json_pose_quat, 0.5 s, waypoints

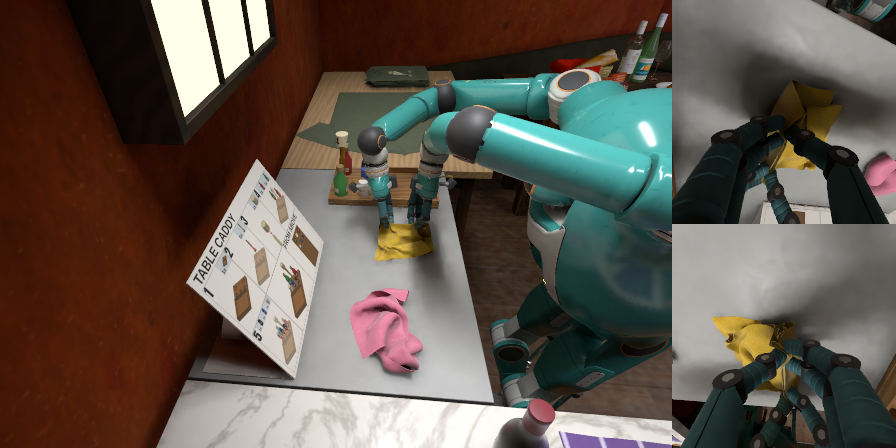R 469 -145 55, -19 13 -97, -2 -99 -12, 0, tips 0 -6 146, 12 8 145, -12 8 148. L 386 -149 57, 14 12 -98, -29 95 7, 0, tips 0 8 146, 12 -6 146, -12 -6 148. Base. Camera 484 718 711, 11 -78 -61, -99 -11 -4
{"right": {"position": [0.469, -0.145, 0.055], "rotation": [0.062, -0.993, 0.006, 0.098], "gripper": 0.000, "thumb": [0.000, -0.006, 0.146], "index": [0.012, 0.008, 0.145], "middle": [-0.012, 0.008, 0.148]}, "left": {"position": [0.386, -0.149, 0.057], "rotation": [0.076, -0.144, 0.986, 0.048], "gripper": 0.000, "thumb": [0.000, 0.008, 0.146], "index": [0.012, -0.006, 0.146], "middle": [-0.012, -0.006, 0.148]}, "base": [0.000, 0.000, 0.000]}

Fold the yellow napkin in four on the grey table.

{"right": {"position": [0.472, -0.195, 0.023], "rotation": [0.093, -0.991, 0.010, 0.093], "thumb": [0.000, 0.010, 0.137], "index": [0.012, 0.001, 0.142], "middle": [-0.012, -0.007, 0.141]}, "left": {"position": [0.380, -0.199, 0.023], "rotation": [0.071, -0.144, 0.984, 0.073], "gripper": 0.001, "thumb": [0.000, -0.008, 0.138], "index": [0.012, 0.002, 0.142], "middle": [-0.012, 0.010, 0.141]}, "base": [0.001, 0.000, 0.000]}
